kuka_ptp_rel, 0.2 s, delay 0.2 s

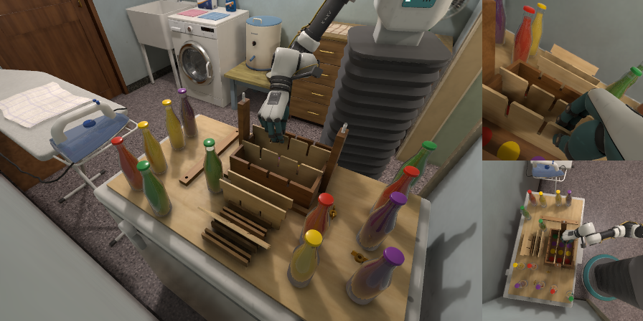R joints 1 29 114 23 -69 31, 470 -332 968, 13 21 -97, 96 -26 7, 0, tips 15 40 123, 22 54 125, 6 53 124, -10 43 56, -22 42 51. Torso joints 448. Base. Camera 1038 -277 1425, -68 -22 -70, -28 96 -3

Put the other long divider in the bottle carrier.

PTP_REL {A1 -0.25, A2 -0.15, A3 0.00, A4 -0.19, A5 0.23, A6 -0.04}
